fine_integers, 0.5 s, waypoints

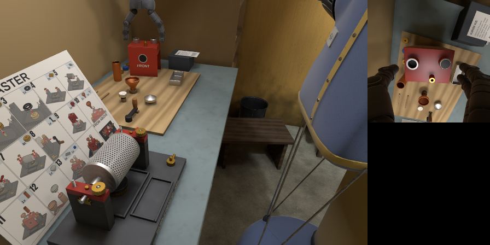R 798 -461 985, -1 0 -100, -99 -11 1, 144, tips 0 -84 177, 15 83 178, -15 83 178. Camera 420 673 1293, 13 -83 -55, -98 -18 3
79800,-46056,98494,23323,-20956,-103,14447,0,-8409,17651,1517,8282,17827,-1517,8294,17815

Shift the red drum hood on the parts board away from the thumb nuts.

79925,-46032,95350,23413,-20853,-120,14472,0,-8471,17652,1517,8322,17815,-1517,8259,17800
